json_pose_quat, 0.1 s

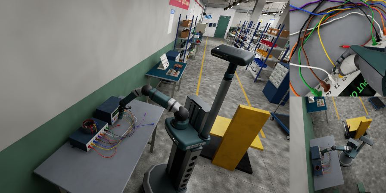R 426 -530 55, -19 -67 -72, 48 58 -66, 0, tips 15 37 125, 16 58 126, 6 43 74. Base. Camera 698 741 1108, -33 -79 -51, -94 34 8
{"arm": {"position": [0.426, -0.530, 0.055], "rotation": [0.008, 0.267, 0.889, -0.372], "gripper": 0.000, "thumb": [0.015, 0.037, 0.125], "index": [0.016, 0.058, 0.126], "middle": [0.006, 0.043, 0.074]}, "base": [0.000, 0.000, 0.000]}

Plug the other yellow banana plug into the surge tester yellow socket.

{"arm": {"position": [0.425, -0.531, 0.056], "rotation": [0.008, 0.267, 0.890, -0.370], "thumb": [0.015, 0.042, 0.125], "index": [0.017, 0.050, 0.126], "middle": [0.006, 0.043, 0.075]}}
